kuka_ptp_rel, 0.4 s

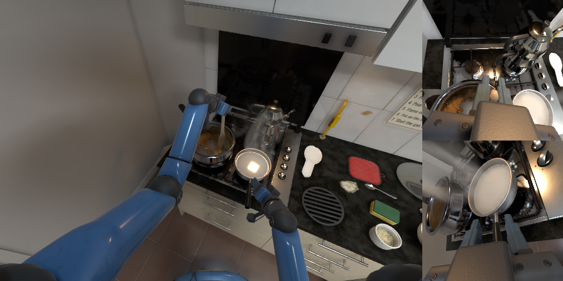R joints -1 -25 125 6 -45 37, 463 -197 200, 82 8 -57, -32 -76 -56, 42. L joints -18 42 75 17 -71 -21, 749 -68 366, 57 -48 -67, -64 -77 0, 14. Torso joints 839. Base. Head 0 50. Camera 108 -1 911, 64 0 -77, 0 -100 0

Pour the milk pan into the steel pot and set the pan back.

R: PTP_REL {A1 0.09, A2 -0.03, A3 0.02, A4 0.12, A5 0.01, A6 -0.12}
L: PTP_REL {A1 5.98, A2 4.40, A3 -8.39, A4 4.80, A5 1.91, A6 -6.90}
L: GRIP(0.2)
